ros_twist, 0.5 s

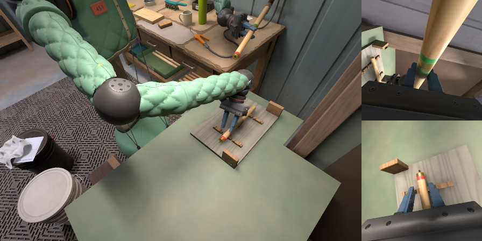R 802 -98 81, 4 -59 -81, -94 25 -22, 34. L 734 310 294, 87 -50 1, 0 1 100, 25. Camera 909 -563 752, -37 48 -80, 85 51 -9

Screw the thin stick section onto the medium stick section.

right_twist: {linear: {x: 0.001, y: -0.042, z: -0.061}, angular: {x: 0.00, y: 0.00, z: 0.00}}
right_gripper: {position: 0.034}
left_twist: {linear: {x: 0.000, y: 0.000, z: 0.000}, angular: {x: 0.00, y: 0.00, z: 0.00}}
left_gripper: {position: 0.000}
